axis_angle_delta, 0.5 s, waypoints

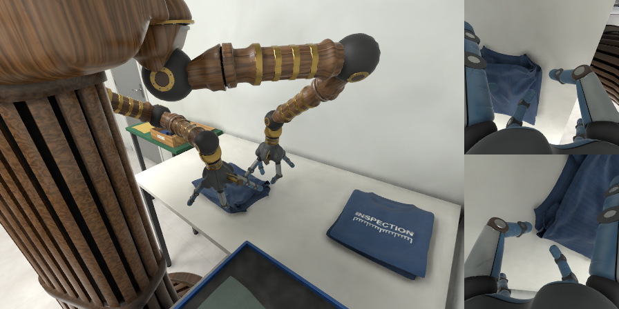R 483 -408 84, 1 11 -99, 70 71 9, 60, tips 0 -40 179, 144 0 159, 0 40 179, -146 0 157. L 257 -279 107, 21 -7 -98, -91 -38 -17, 50, tips 0 35 179, 144 0 160, 0 -35 179, -146 0 157. Base. Camera -422 -579 694, 83 31 -47, 31 -95 -8

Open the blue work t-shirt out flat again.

right position: -1.1 1.0 -5.5; rotation: 0.01 -0.24 0.97 8.5; gripper: 6.0; index: 0.2 0.0 -0.2; middle: 0.0 0.0 0.0; ring: 0.0 0.0 0.0
left position: -0.8 0.9 -0.3; rotation: 0.07 -0.10 -0.99 4.3; gripper: 5.0; thumb: 0.0 0.0 0.0; index: 0.3 0.0 -0.2; middle: 0.0 0.0 0.0; ring: 0.0 0.0 0.0
base: 0.0 0.0 0.0
